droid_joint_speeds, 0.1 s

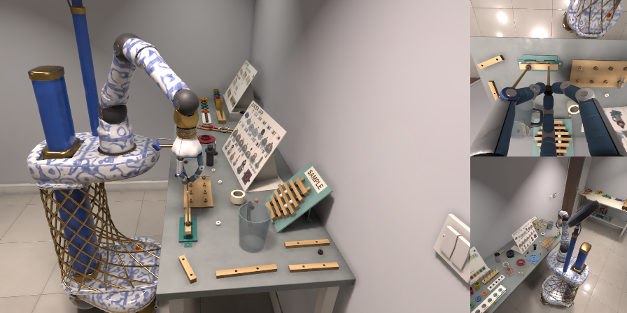R joints 54 30 1 85 -1 64 -114, 367 -406 187, 0 0 -100, 48 88 0, 12, tips 0 -14 146, 12 7 146, -12 7 146. Torso joints 573. Base. Camera 384 -1266 701, 14 88 -45, 99 -13 5

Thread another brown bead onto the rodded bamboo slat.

[0.00, 0.10, 0.00, 0.12, 0.00, -0.21, 0.00, 1.00, 0.000, 0.000, 0.000, 0.000, 0.000, 0.000, 0.000, 0.000, 0.000, -0.001, 0.000, 0.000, 0.00]
